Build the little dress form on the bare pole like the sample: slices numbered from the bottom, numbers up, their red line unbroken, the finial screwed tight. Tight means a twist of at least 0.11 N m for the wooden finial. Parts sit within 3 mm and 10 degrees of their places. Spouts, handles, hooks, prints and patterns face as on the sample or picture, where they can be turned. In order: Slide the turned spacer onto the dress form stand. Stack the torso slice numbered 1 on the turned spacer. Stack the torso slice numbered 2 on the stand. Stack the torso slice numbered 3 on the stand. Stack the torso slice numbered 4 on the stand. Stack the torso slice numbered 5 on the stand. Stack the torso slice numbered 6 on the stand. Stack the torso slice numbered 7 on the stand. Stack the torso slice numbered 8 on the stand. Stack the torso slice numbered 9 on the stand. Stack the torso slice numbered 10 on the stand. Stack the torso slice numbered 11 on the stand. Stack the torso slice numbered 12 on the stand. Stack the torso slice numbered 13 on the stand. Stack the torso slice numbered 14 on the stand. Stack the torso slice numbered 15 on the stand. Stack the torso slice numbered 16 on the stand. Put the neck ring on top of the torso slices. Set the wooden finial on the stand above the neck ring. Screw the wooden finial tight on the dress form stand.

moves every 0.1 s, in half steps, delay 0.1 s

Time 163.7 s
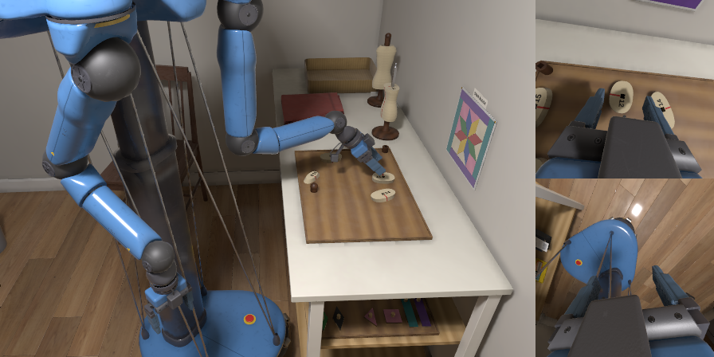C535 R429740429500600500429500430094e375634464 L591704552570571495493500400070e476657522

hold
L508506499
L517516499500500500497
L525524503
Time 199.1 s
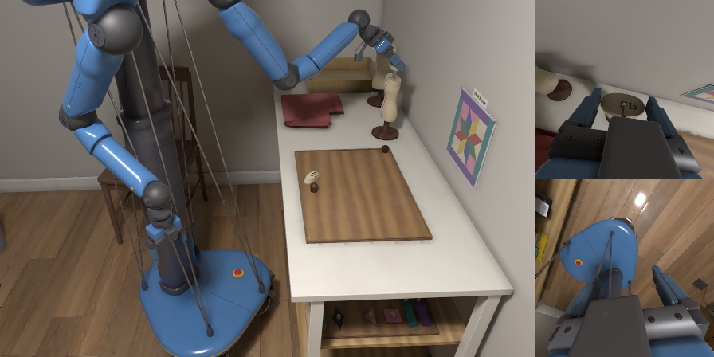C535 R416740488500600500430500429094e362634522 L618646635571570507510500400081e511642603

L500534500
L500536500
L498530501500500500497
L498522501500500500513
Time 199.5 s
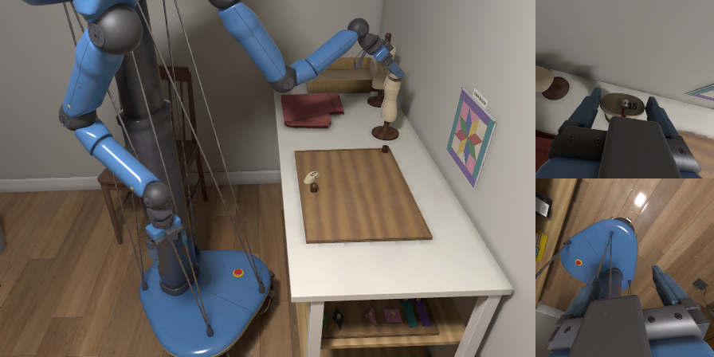C535 R416740488500600500430500429094e362634522 L618654635571570507510500400081e509644602

L500512500
hold
hold
hold
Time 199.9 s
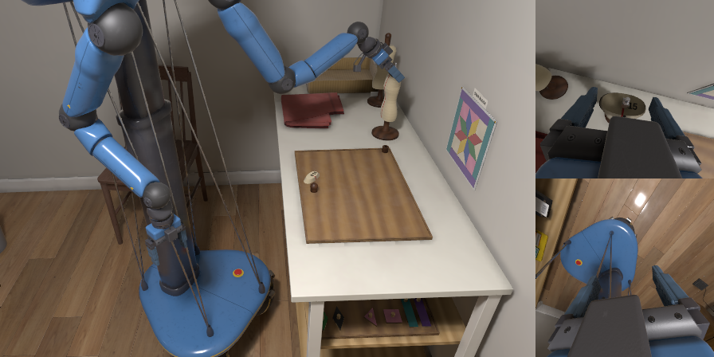C535 R416740488500600500430500429094e362634522 L618656635571570507510500400094e508645602

hold
L482490499
L463480494500502500500
L437480483502508504500
L417488467501516508500
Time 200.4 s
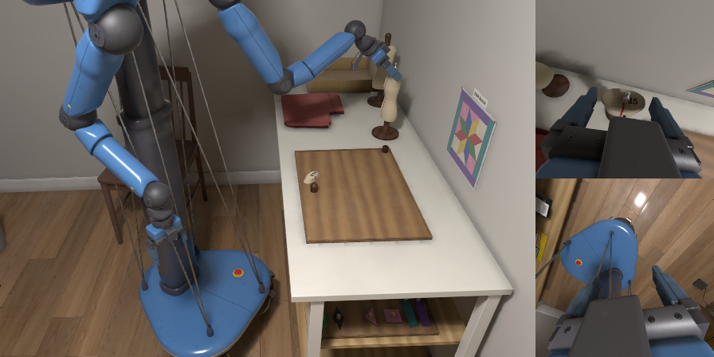C535 R416740488500600500430500429094e362634522 L614654634571570507509500400094e506646601

L411518441503532514500
L414550421506546519497
L427564416506554521500
L440564417508556520500
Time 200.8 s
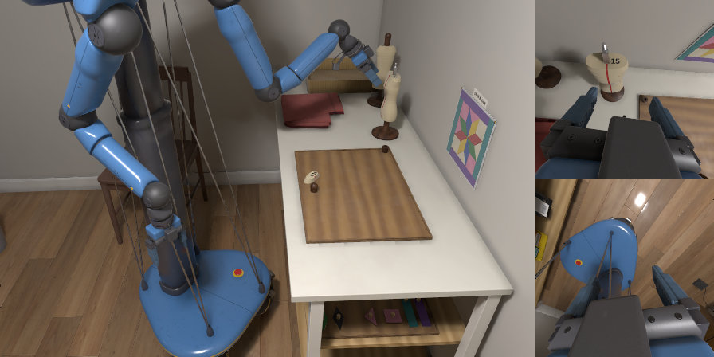C535 R416740488500600500430500429094e362634522 L595657623564577494487503401094e494651597

L453562422508558519497
L463560425507558517500
L472556432506556515497
L481550437503554514500
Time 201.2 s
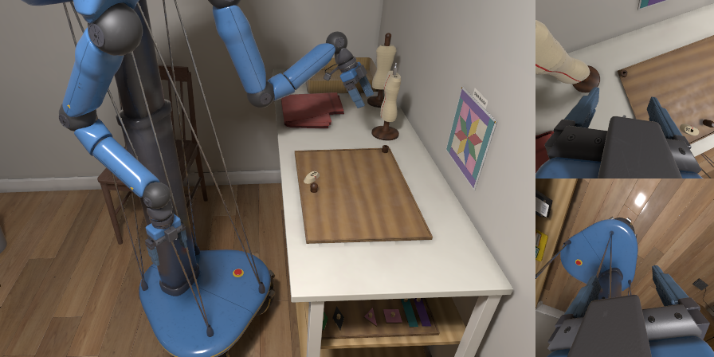C535 R416740488500600500430500429094e362634522 L584671605546585475446505416087e489654593

L488542449502546510497
L492534460503538507500
L495524472502528506497
L497514482502518504500
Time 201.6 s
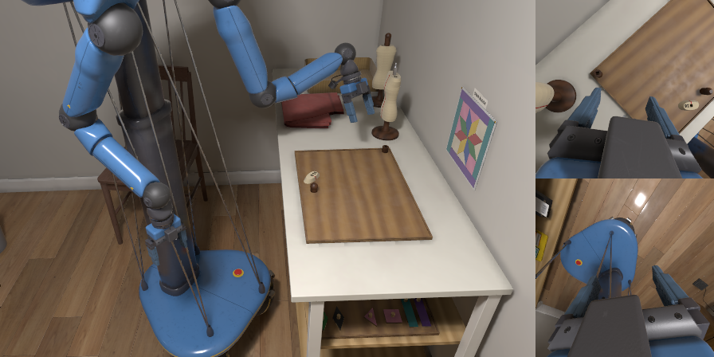C535 R416740488500600500430500429094e362634522 L581681593528589464419501441081e492653592

L498506490501508502497
hold
L500500500500500500497
hold
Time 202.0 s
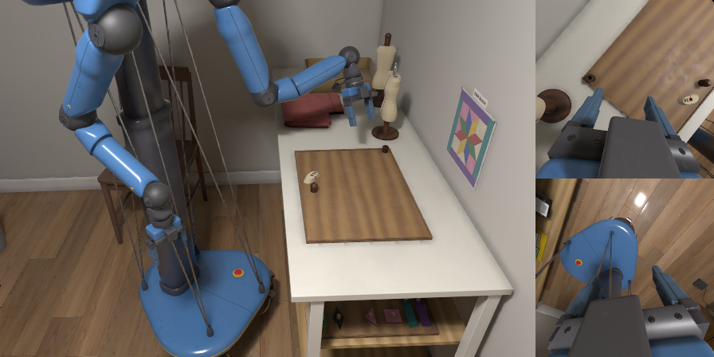C535 R416740488500600500430500429094e362634522 L580683591523590463415500448075e493653592

L501498502500500500497
hold
R500492500e500492500 L500492500500500500497e500492500
R500476500e500476500 L500476500e500476500
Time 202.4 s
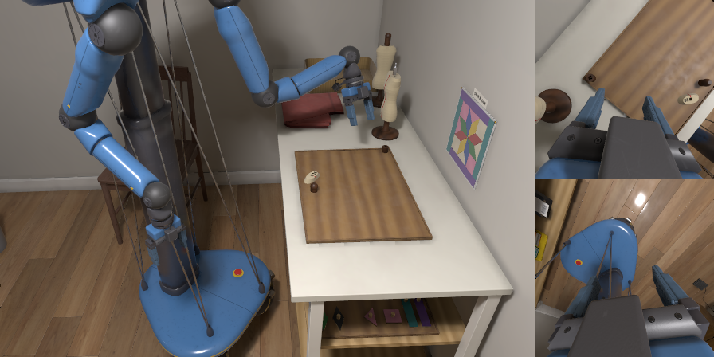C535 R416740488500600500430500429094e362634522 L580683591523590463415500448069e493652592

R500462500e500462500 L500462500500500500497e500462500
R500458500e500458500 L498458501e500458500
R500464500e502464499 L498464501500500500497e498462501
R500480500e502478499 L500480500e500476500
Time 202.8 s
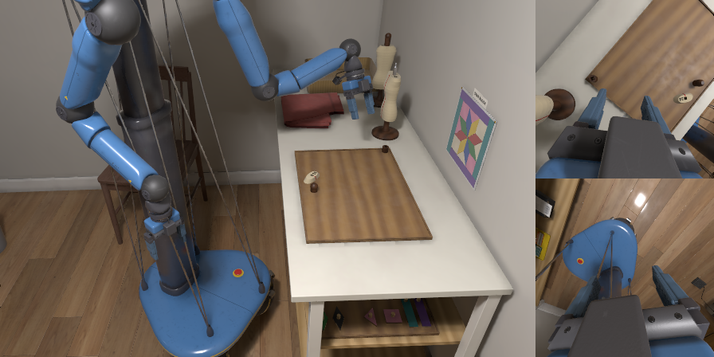C535 R416733488500600500430500429094e361626522 L580675591523590463415500448063e493645592

R500494500 L500494500500500500497
hold
L500498500500500500497
hold
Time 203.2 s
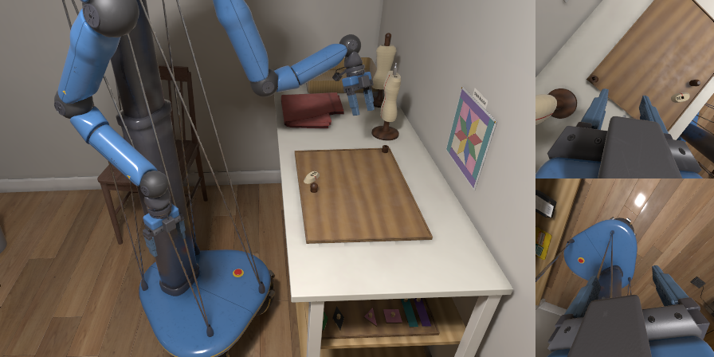C535 R416730488500600500430500429094e362624522 L580673591523590463415500448057e493642592

hold
L490506491497506499500
L478514483495514498500
L466522475495524498500
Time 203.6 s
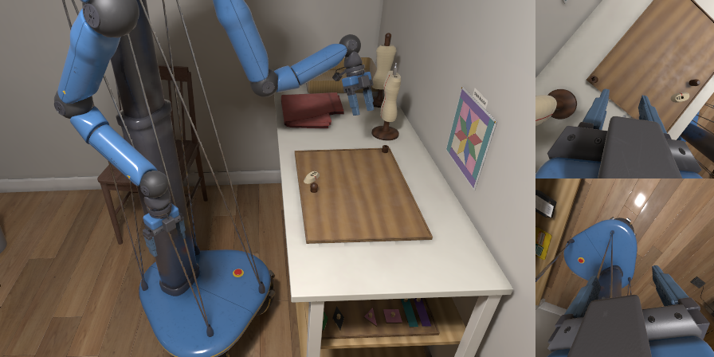C535 R416730488500600500430500429094e362624522 L579673590522590462414500450054e492643592

L453530465492532497497
L439540458488540496500
L431544453485548495500
L428546450484550498500
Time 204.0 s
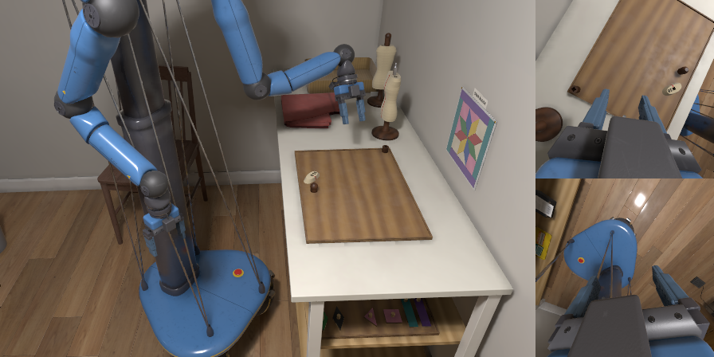C535 R416730488500600500430500429094e361624521 L569680583514586452404500472054e486645590

L428548450485550500500
L430548451485550500500
L431548453486550502500
L432546454486548503500
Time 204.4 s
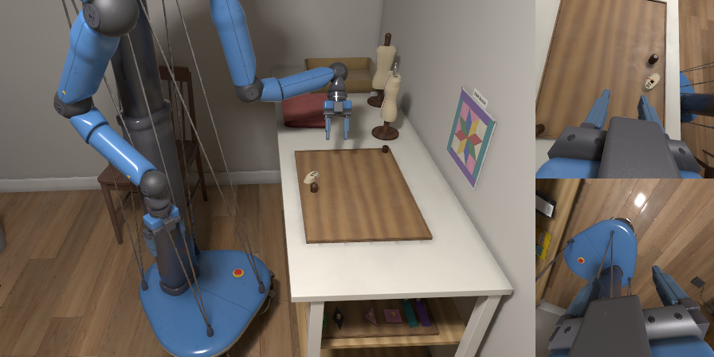C535 R416730488500600500430500429094e361624521 L553691572494580440401500510051e479646587

L438542459486544503500
L447534466489536505500
L456528472493530503500
L470520480494522502500
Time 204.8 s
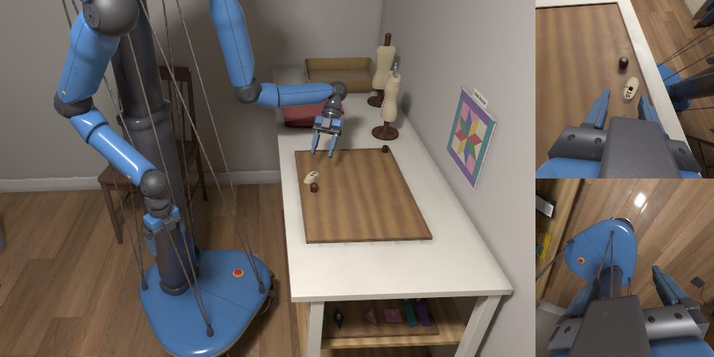C535 R416730488500600500430500429094e361624521 L540700563471573438409500542051e478646586

L481512486497514503500
L491506495
hold
L500500500500500500500
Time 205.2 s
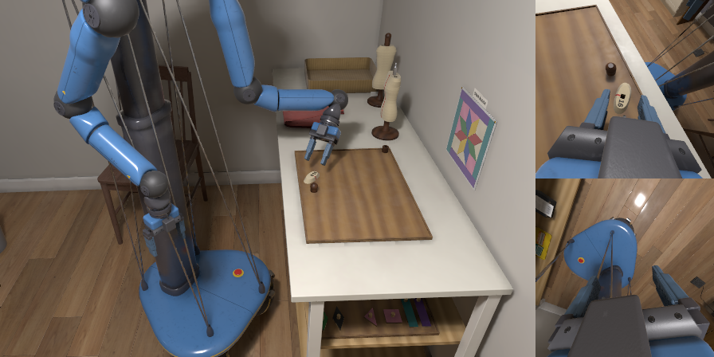C535 R416730488500600500430500429094e361624521 L535704560463571440415500553051e479646586

hold
hold
L495506493
L490514487500500500497
L487524479
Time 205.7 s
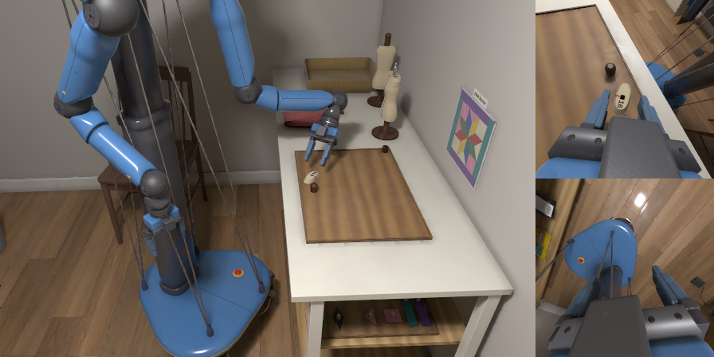C535 R416730488500600500430500429094e361624521 L534705559463571440415500553051e479646585

L486532476
L488534481
L494530492
L498524496500500500497
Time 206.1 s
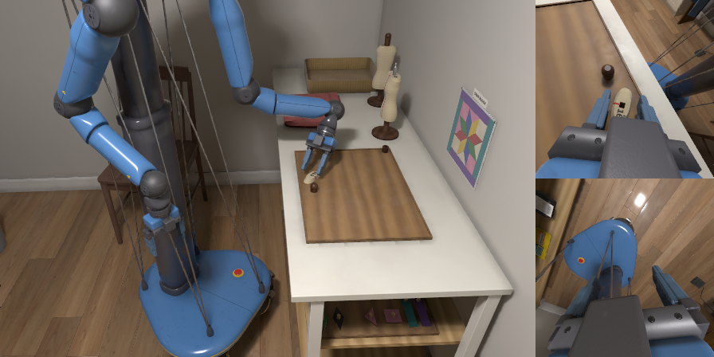C535 R416730488500600500430500429094e361624521 L531712554462571440415500553048e477646585

L500518500
L500510500499500498497
L500502500
L500498500500500500497
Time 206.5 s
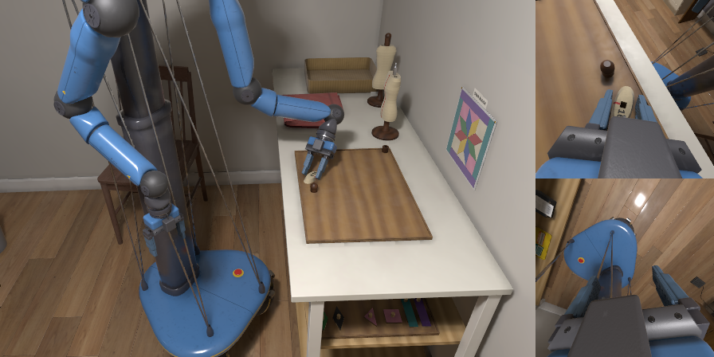C535 R416730488500600500430500429094e361624521 L531715554463571440415500553042e478646585

hold
L500500500500500500497
hold
L498500501500500500497
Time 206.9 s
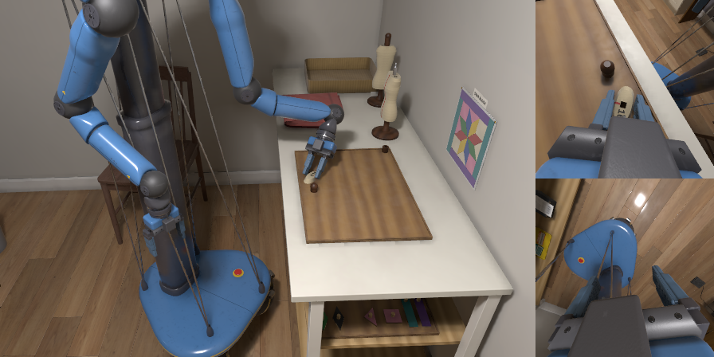C535 R416730488500600500430500429094e361624521 L531715554463571440415500553037e478646585

hold
L500500500500500500497
hold
L500488500
L500470500500498500500
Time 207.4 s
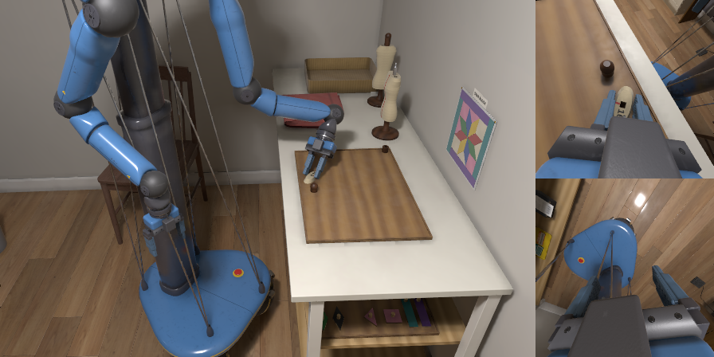C535 R416730488500600500430500429094e361624521 L531715554463571440415500553033e478646585

L509458507506492500497
L525450518519480499500
L538452525529468501500
L545462531534462503500
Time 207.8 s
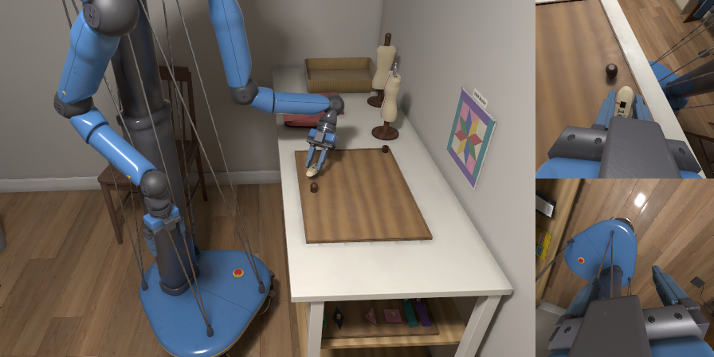C535 R416730488500600500430500429094e361624521 L534706556468575442411498546032e475647585

L551472535535458507500
L554476536532452511500
L553476539526450511500
L551474540520448511500
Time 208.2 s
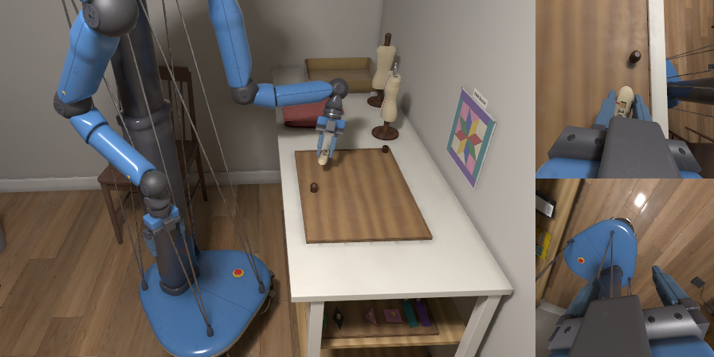C535 R416730488500600500430500429094e361624521 L545699564481587455402485513032e476646585

L549470540513446512500
L547468541508444510500
L547468541505442507500
L546466539504442505500
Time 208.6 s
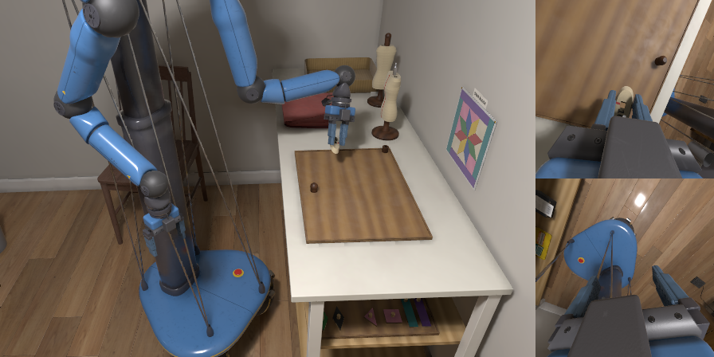C535 R416730488500600500430500429094e361624521 L556693573491591459407477470032e482646586

L545464540502442504500
L543464541500442500500
L541464542500442496500
L538464541500442496500
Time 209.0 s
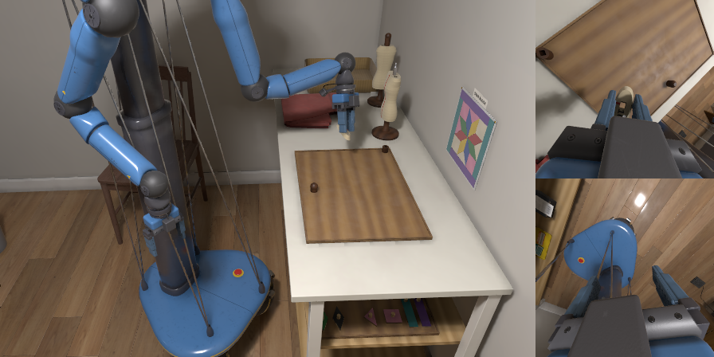C535 R416730488500600500430500429094e361624521 L566685582507591460430476433032e485645588

L537464539500444494500
L537462539501444491500
L536462539503442490500
L533462538504442490500
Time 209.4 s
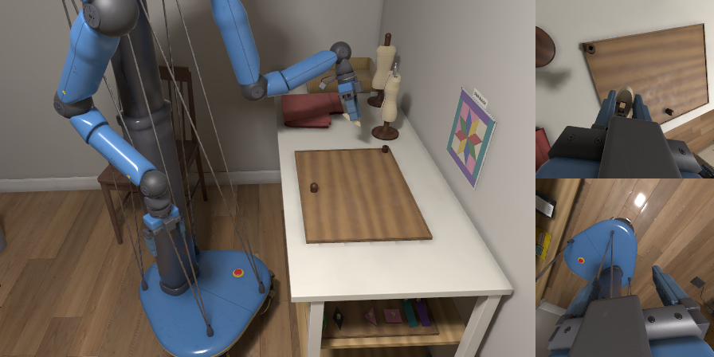C535 R416730488500600500430500429094e361624521 L575677591528590468465479409032e484645589

L530464537504444490500
L530464537506444489500
L530462537507444491500
L530462537508444493500
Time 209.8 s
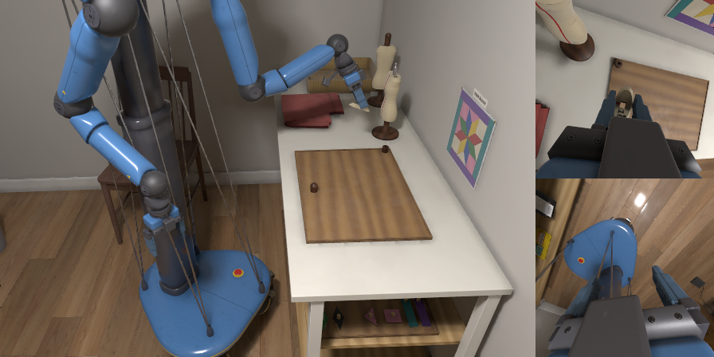C535 R416730488500600500430500429094e361624521 L582669599546588488506483402032e483645588

L530462537510442492500
L530462535511442491500
L530462535512444493500
L528464536511444495500
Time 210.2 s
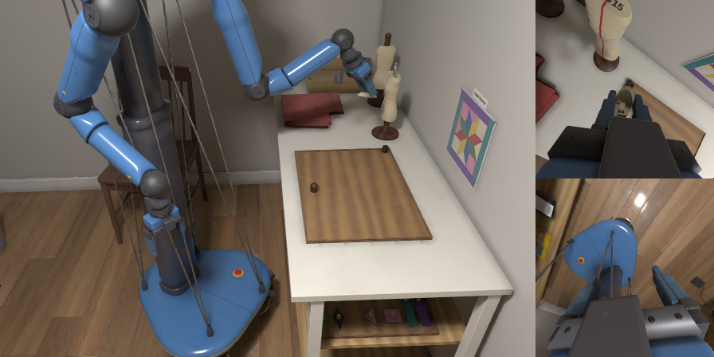C535 R416730488500600500430500429094e361624521 L588660608551585516547488412032e487644587

L528464536511444495500
L529464538512444497500
L530464537513442499500
L532462537513442499500
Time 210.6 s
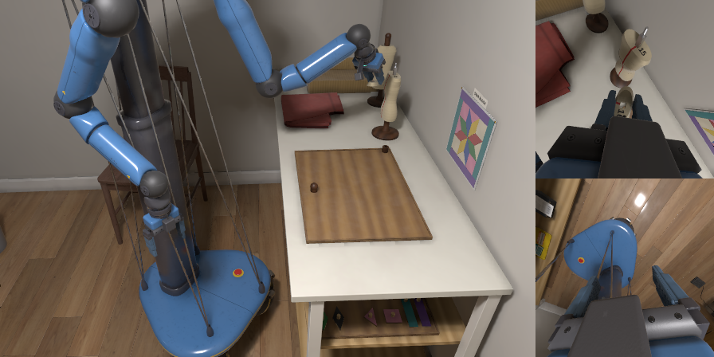C535 R416730488500600500430500429094e361624521 L595652616540581543579493439032e500640586

L533464538511444500500
L536464539512444502500
L539466542512444504500
L542468545510446503500
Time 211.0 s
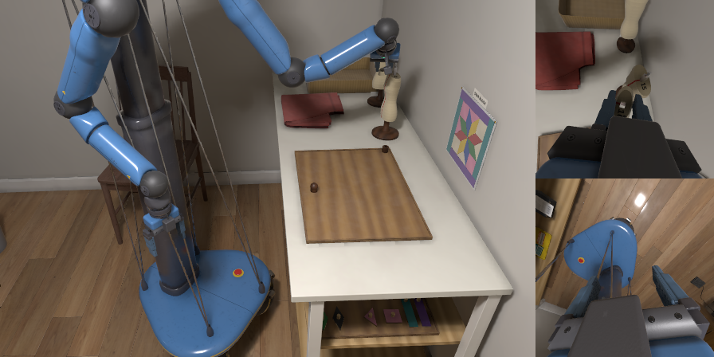C535 R416730488500600500430500429094e361624521 L602644624516576563598497478032e519630585

L542474545508456503500
L537482539506468504500
L529492529503482501500
L522498521502492499500
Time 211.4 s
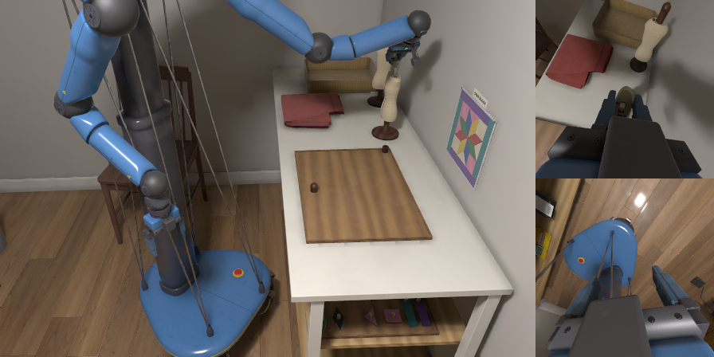C535 R416730488500600500430500429094e361624521 L612639634491571570599500513032e539611588

L513500512
L506500504500500500500
hold
hold
